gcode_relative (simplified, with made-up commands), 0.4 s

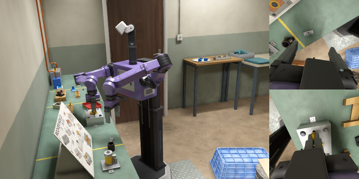R 448 15 110, 0 -1 -100, 91 -41 0, 7. L 462 270 141, 0 0 -100, -93 -37 0, 94. Base. Camera 1205 1410 755, -60 -74 -31, -77 64 -4

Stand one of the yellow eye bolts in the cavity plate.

T1 G91 G1 X-0.3 Y-0.4 Z-1.1 A0.0 B0.0 C0.0 S0.2
T2 G91 G1 X0.0 Y0.0 Z0.0 A0.0 B0.0 C0.0 S94.0
